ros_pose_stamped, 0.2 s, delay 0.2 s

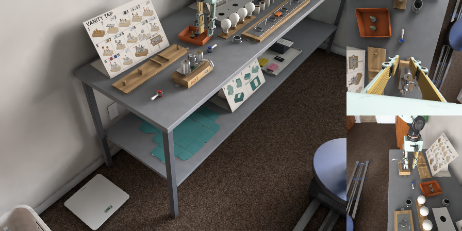R 880 288 977, -1 1 -100, -100 0 1, 42. Base. Camera -37 1519 1842, 50 -52 -69, -75 -66 -5
pose: {position: {x: 0.8797, y: 0.2878, z: 0.9774}, orientation: {x: -0.706, y: 0.709, z: 0.004, w: 0.001}}
gripper: {position: 0.0421}
base: {forward: 0.0000, left: 0.0000, turn_left: 0.000}

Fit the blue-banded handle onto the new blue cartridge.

pose: {position: {x: 0.9017, y: 0.2207, z: 0.9204}, orientation: {x: -0.706, y: 0.709, z: 0.000, w: -0.001}}
base: {forward: 0.0001, left: 0.0001, turn_left: 0.000}
